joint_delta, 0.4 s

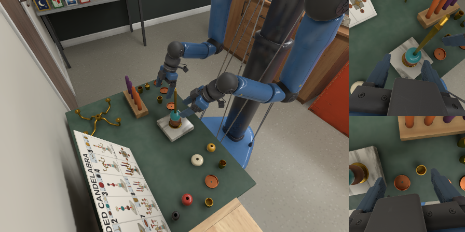R joints -12 -12 126 -4 -95 9, 415 -158 862, 33 0 -94, 4 -100 1, 94. L joints -16 -15 132 18 -80 -25, 420 48 922, 48 -45 -75, -69 -73 0, 65. Torso joints 676. Base. Camera 739 485 1519, -33 -54 -77, -86 52 0

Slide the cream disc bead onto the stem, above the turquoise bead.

R303488544462493582500 L677522507555438430492 B500500500
